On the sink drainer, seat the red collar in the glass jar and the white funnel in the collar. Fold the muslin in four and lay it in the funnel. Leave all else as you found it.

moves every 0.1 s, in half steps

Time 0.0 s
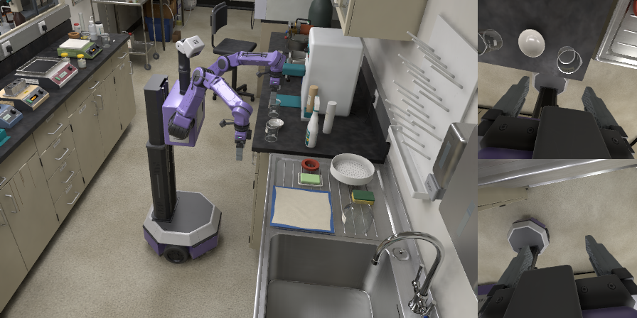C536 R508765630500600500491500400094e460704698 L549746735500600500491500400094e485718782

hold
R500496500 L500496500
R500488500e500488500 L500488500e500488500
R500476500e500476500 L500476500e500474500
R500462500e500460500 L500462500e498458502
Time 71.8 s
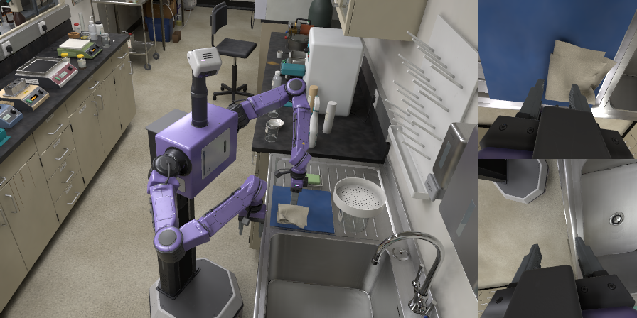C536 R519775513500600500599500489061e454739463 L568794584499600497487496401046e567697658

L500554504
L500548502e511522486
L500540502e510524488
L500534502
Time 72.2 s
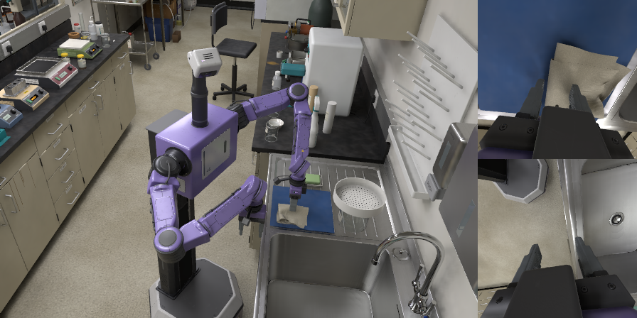C536 R519775512500600500599500489061e454739463 L569804584499600497487497401046e569701655

L500528500
L500520500
L498512500500500500490
L498508496
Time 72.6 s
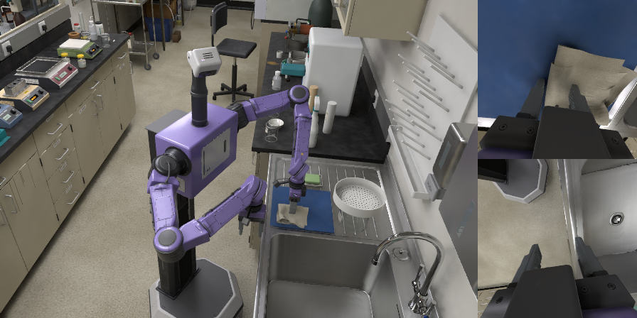C536 R519775513500600500599500489061e454739463 L569807584499600496487496401036e570702654

L498508492498500500490
L498506490
L498508490496500502490
L499508486496500502500
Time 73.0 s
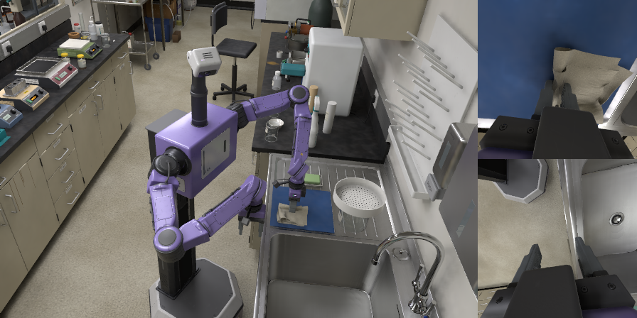C536 R519775513500600500599500489061e454739463 L568807583499600495487494401018e570702653

L499508482494500502491
L499506480494500502500
L497506484496500502495
L497506486498500502495
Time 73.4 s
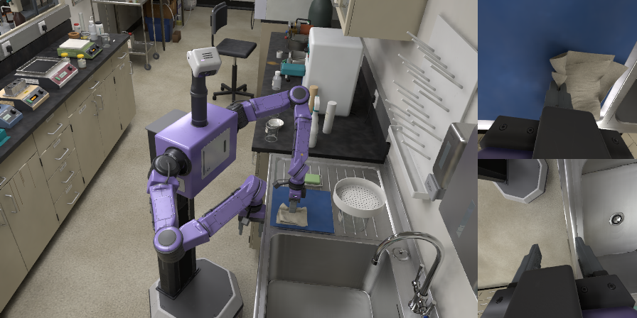C536 R519775513500600500599500489061e454739463 L568807580499600491487491401003e570703653

L498506488
hold
L500502492
L500484490502500500490
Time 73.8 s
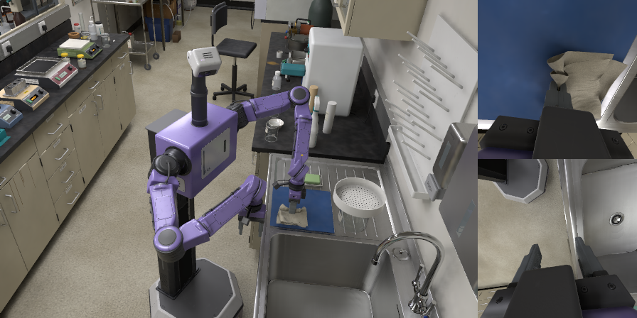C536 R519775513500600500599500489061e454739463 L568807579498600491487491401003e570703651

L501462486506500498500e496484492
L499436484510500498500
L499420484512500498500
L501408484512500498500
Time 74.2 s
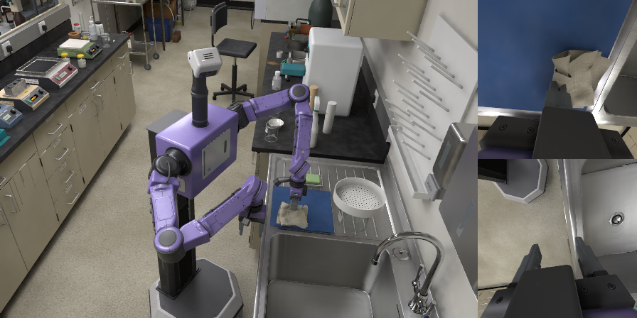C536 R519775512500600500599500489061e454739463 L568797576499600496487496401003e569698650

L505402484e480452495
L509400486506500500500e480458507
L510406490e481466513
L510422492e484470509
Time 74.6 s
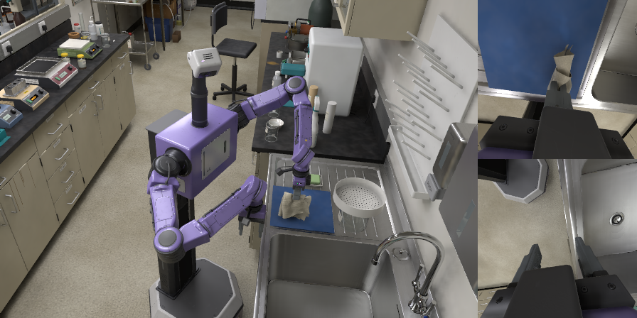C536 R519775512500600500599500489061e454739463 L569780574500600500487500401003e566689650

L506444494
L502470496
hold
hold
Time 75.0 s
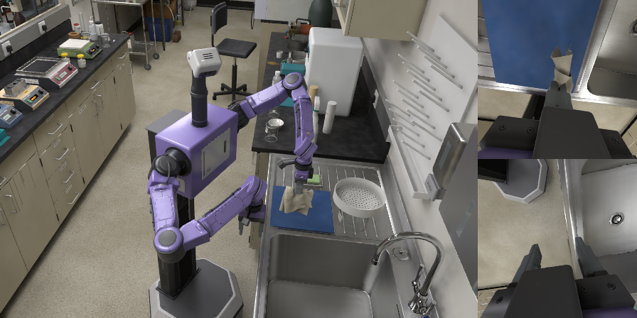C536 R519775512500600500599500489061e454739463 L570772573499600500487500401003e564686651

hold
hold
hold
hold
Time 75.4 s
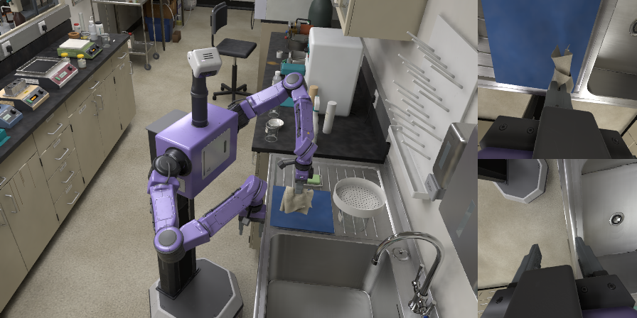C536 R519775513500600500599500489061e454739463 L570772573499600500487500401003e564686651

hold
hold
hold
hold
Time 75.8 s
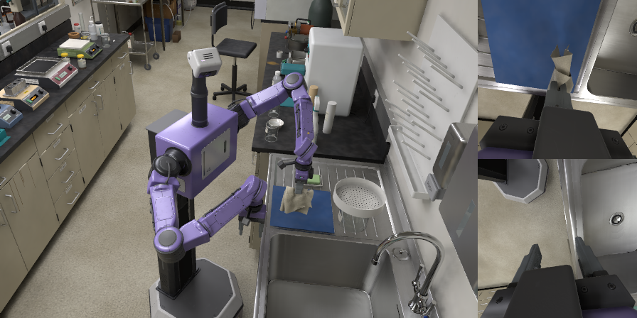C536 R519775512500600500599500489061e454739463 L570772573499600500487500401003e564686651

L510478500498492498500
L520454499494482496500
L534426497490470494500e479476527
L542410496488464494500e477474529
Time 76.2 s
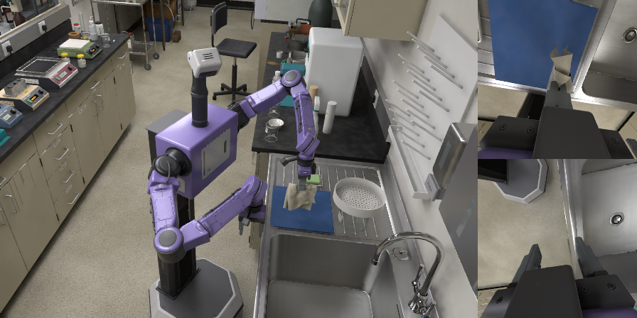C536 R519775512500600500599500489061e454739463 L573766573502600497496497400003e562684653

L550402496488460492500e475472525
L558402494486458491500e475472519
L568414493486456491500e480478511
L578426491484456491500e486484505
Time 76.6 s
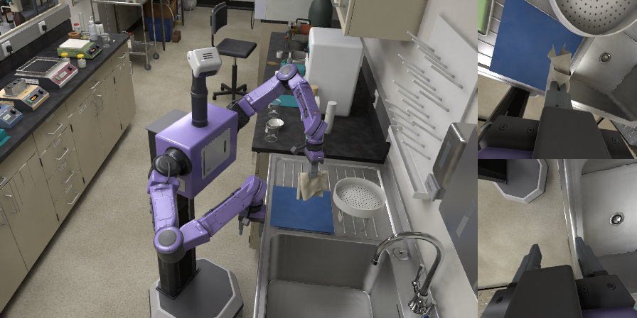C536 R519775513500600500599500489061e454739463 L583748572508599490522488403003e557679657

L592444490484458491500e494492498
L605458488480460491500e502500492
L619476487480460491500e511508484
L627488485478462489500e519516479
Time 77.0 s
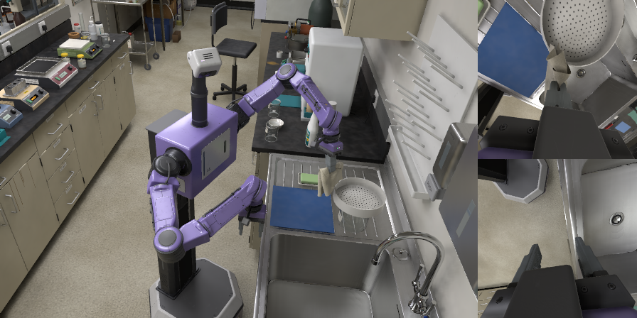C536 R519775513500600500599500489061e454739463 L601740570516597482545477414003e558679656

L635500485478462489500e523522471
L635506483476464489500e525526465
L631518481478466491500e528530457
L621530477480472491500e530536453
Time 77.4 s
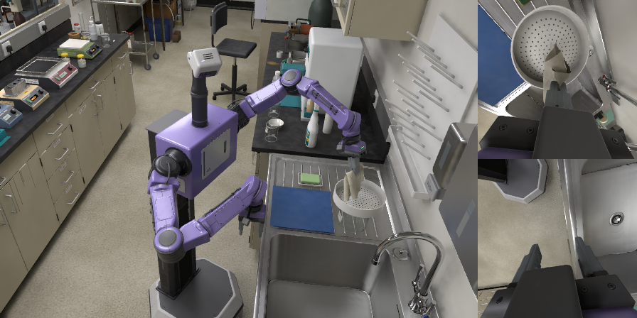C536 R519775513500600500599500489061e454740463 L625740567526593474562464430003e562683649

L599550470484480491500e530540451
L575566467488488492500e526542455
L547578470492496492500e521540465
L525582479e517536481
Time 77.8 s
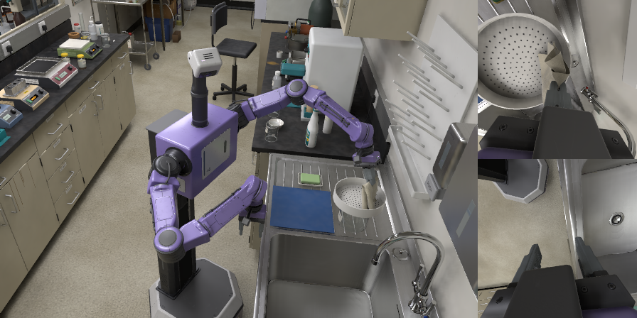C536 R519775512500600500599500489061e454739463 L640750561532590470566456440003e567690640

L498576500
L475564519
L463552533500500502500
L459544534
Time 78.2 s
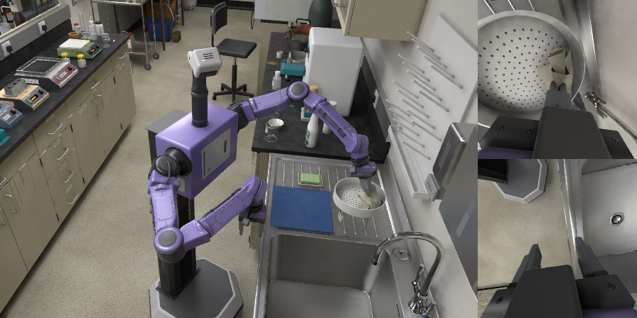C536 R519775512500600500599500489061e454739463 L638762563534589469566455440003e568693643

L461540535502500504500
L463538533504500504500e495500532
L465536531e497502528
L469532527506500504515e497502522
